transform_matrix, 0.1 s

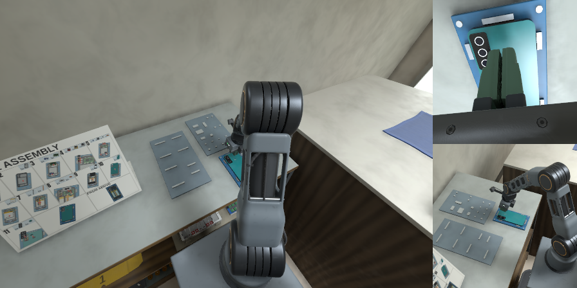R 438 -205 71, 21 0 -98, -1 -100 0, 1. Base. Head -29 47. Camera 10 128 691, 60 -33 -73, -48 -87 0
matrix: 0.978 -0.009 0.207 0.438 -0.009 -1.000 0.003 -0.205 0.207 -0.004 -0.978 0.071; gripper: 0.001
base: 0.000 0.000 0.000
head: -0.506 0.820

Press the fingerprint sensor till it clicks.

matrix: 0.978 -0.009 0.207 0.429 -0.009 -1.000 0.002 -0.205 0.207 -0.004 -0.978 0.104; gripper: 0.038
